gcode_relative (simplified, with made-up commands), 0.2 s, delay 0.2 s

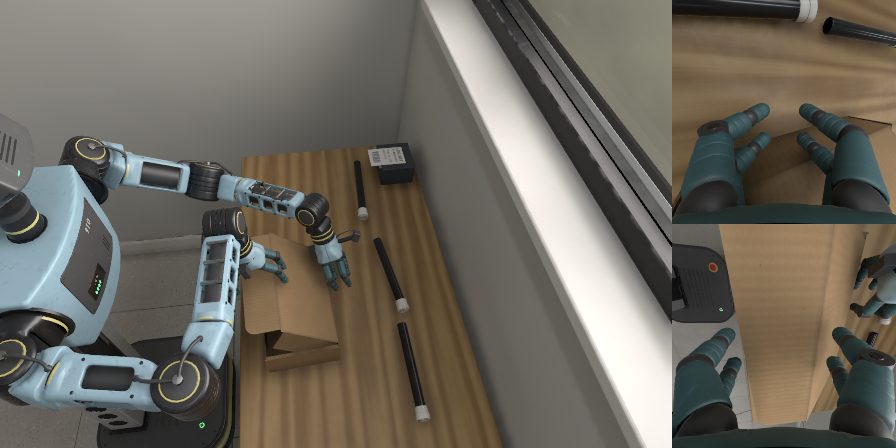R 435 5 965, 17 1 -99, 98 7 17, 100, tips 19 -59 131, 19 58 131, -19 58 131, -19 -58 131. L 636 55 834, 28 -41 -87, -7 -91 40, 30, tips 19 23 131, 19 -23 131, -19 -23 131, -19 23 131. Base. Camera 554 -543 1879, 7 60 -80, 99 -12 0

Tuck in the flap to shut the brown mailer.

T1 G91 G1 X-0.4 Y0.3 Z3.8 A-0.2 B0.8 C0.0 S100.5
T2 G91 G1 X-2.5 Y-1.1 Z0.9 A0.0 B0.1 C0.3 S30.0
